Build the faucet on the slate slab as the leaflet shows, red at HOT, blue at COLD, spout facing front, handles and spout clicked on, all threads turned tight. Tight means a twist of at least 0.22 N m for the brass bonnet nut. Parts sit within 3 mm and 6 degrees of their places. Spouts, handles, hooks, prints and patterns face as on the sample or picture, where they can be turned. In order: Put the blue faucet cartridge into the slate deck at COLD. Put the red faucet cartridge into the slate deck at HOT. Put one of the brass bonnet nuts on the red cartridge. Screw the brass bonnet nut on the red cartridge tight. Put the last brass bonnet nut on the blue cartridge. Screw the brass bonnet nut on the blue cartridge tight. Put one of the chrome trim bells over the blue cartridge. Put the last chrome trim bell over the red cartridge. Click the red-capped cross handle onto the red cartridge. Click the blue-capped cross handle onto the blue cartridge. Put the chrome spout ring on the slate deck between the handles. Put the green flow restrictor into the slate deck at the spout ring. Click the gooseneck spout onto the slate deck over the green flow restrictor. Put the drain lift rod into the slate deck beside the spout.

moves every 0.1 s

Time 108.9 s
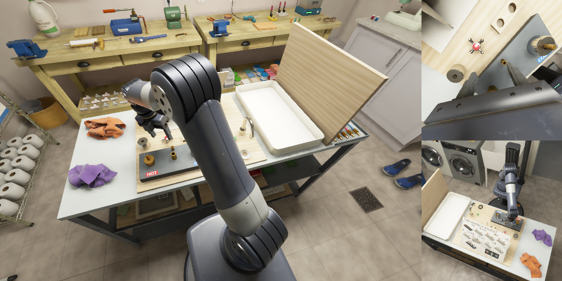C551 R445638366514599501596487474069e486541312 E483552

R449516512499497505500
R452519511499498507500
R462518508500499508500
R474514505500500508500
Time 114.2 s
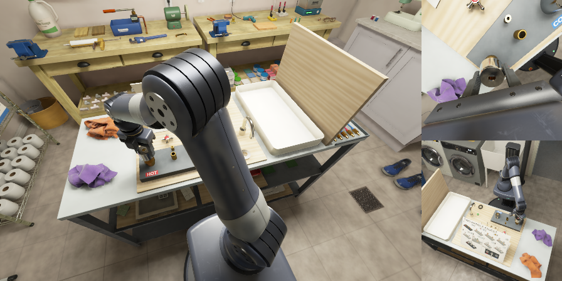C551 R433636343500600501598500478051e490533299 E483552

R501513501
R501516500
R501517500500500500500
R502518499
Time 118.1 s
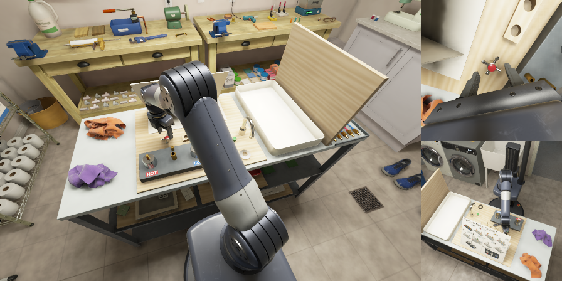C551 R443652381500600500584500446058e486549324 E483552

R501518499
R501517499
R501514499500501501500
R501510500500501501464
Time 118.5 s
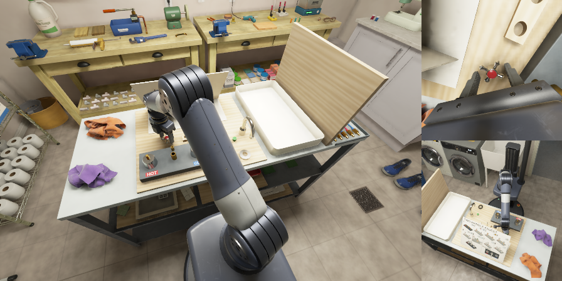C551 R443661381500600500582500443058e485553326 E483552

hold
R502501499
hold
R501499499
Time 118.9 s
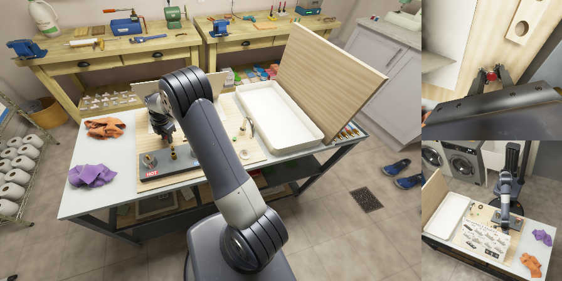C551 R444662381500600500582500442035e485553326 E483552

hold
R501498499
R501490498
R500480496500499500490
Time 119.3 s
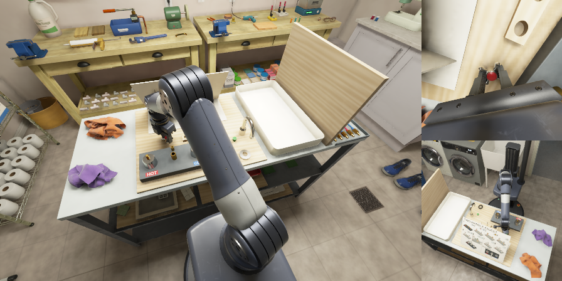C551 R444661380500600500582500442030e485552326 E483552

R498467491
R497457485501499500500
R495451477501498500500
R494453470500497500500
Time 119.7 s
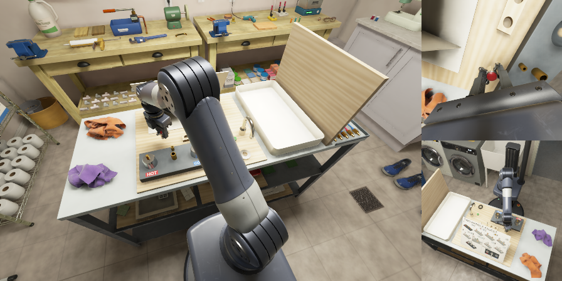C551 R442644374500600501583501444030e488543317 E483552

R491464460500497500500
R489478452500496500500
R488490450500496500500
R489498454500496500500
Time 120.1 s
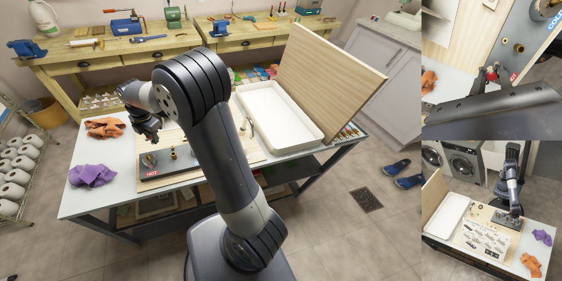C551 R438634358500600501586501448030e491534304 E483552

R492503466500497500500
R496505479500498500500
R499504491
hold
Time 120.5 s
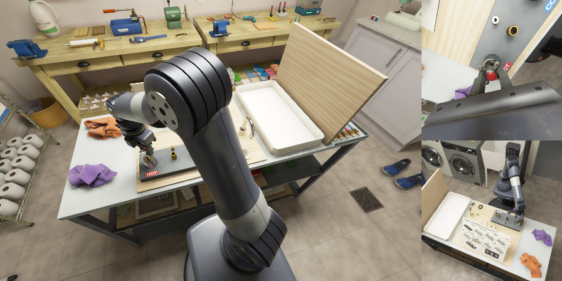C551 R434636345500600502588501452030e491533299 E483552

R501499500
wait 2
R501499499
R500501498
R499502497500500499500
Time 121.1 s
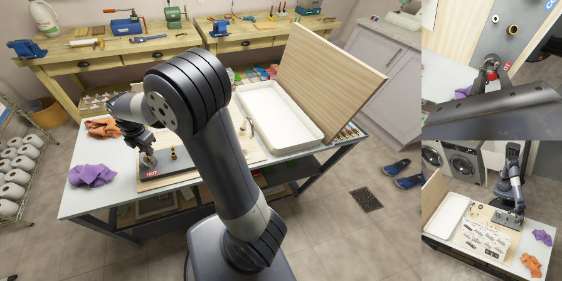C551 R434636344500600502587501452030e490533299 E483552

R498502497499500498500
R499502497
R500503497
R500503498
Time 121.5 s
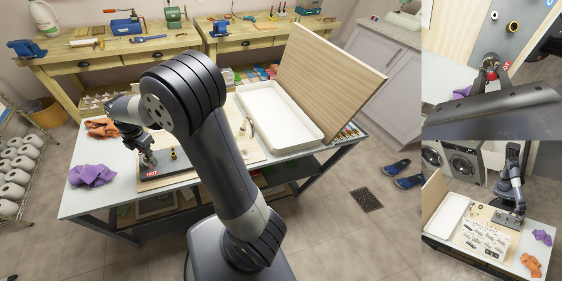C551 R433638343502600501587499452030e489534299 E483552

R500504499
R501504500
R502504500
R502502500
